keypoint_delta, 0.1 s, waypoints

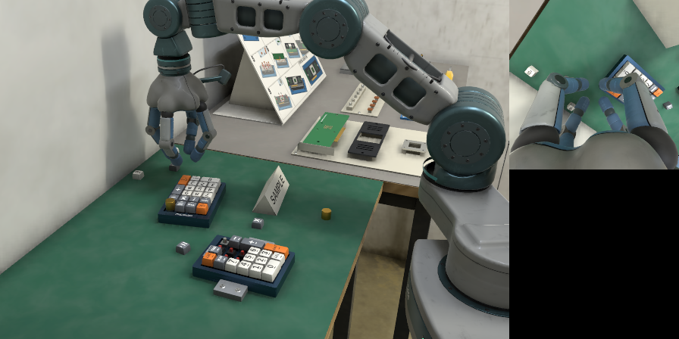R -133 462 965, 4 100 -2, -32 -1 -95, 32, tips 0 -25 157, 25 0 157, 0 25 157, -26 0 157. Base. Camera 530, 1 46 89, 100 -1 0

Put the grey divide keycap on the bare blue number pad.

R482513548491500506492501505t500500500i500500500m500500500r500500500 B500500500
